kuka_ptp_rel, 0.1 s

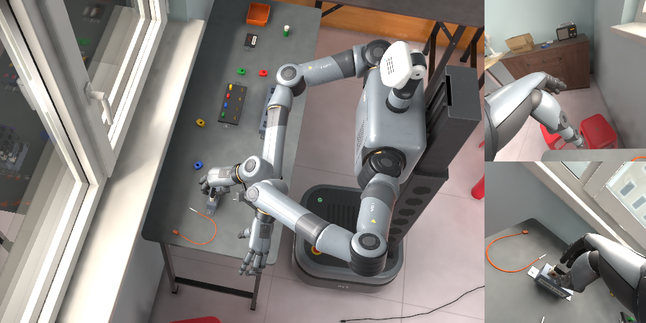R joints 75 6 -82 81 27 -86 98, 572 192 74, 17 -1 -98, 98 -5 18, 25, tips 16 26 123, 25 67 125, 6 67 124, -13 40 67. L joints 102 104 -108 126 -122 95 -28, 447 423 153, 38 16 -91, 23 -97 -8, 96, tips 17 13 122, 29 -106 123, 6 -107 125, -18 -107 121. Torso joints 558. Base. Camera 426 1022 1776, 3 -49 -87, -99 -12 3

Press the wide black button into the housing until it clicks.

R: PTP_REL {A1 0.14, A2 -0.32, A3 1.68, A4 -0.21, A5 2.41, A6 -0.72, A7 -1.60}
L: PTP_REL {A1 -0.01, A2 -0.05, A3 0.00, A4 -0.06, A5 0.02, A6 -0.01, A7 -0.01}
